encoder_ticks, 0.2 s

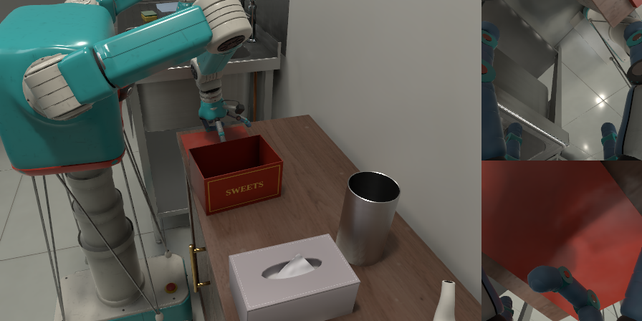R joints 111 24 -110 107 -86 52 99, 379 -24 36, 11 1 -99, -99 -3 -11, 66, tips 0 -97 106, 88 0 114, 0 -17 79, -88 0 114. L joints 90 62 -56 123 -70 101 -7, 352 192 247, 0 0 -100, 0 -100 0, 126, tips 0 73 123, 73 0 123, 0 -73 123, -73 0 123. Torso joints 393. Camera 192 -976 613, 22 80 -56, 96 -26 0
3312,2324,794,3264,1071,2637,3170,66,0,-97,106,88,0,114,0,-17,79,-88,0,114,3075,2758,1416,3443,1255,3198,1969,126,0,73,123,73,0,123,0,-73,123,-73,0,123,393

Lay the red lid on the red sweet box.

3312,2324,794,3264,1071,2637,3170,66,0,-98,105,89,0,114,0,-17,79,-89,0,114,3074,2759,1416,3443,1255,3198,1969,126,0,73,123,73,0,123,0,-73,123,-73,0,123,393
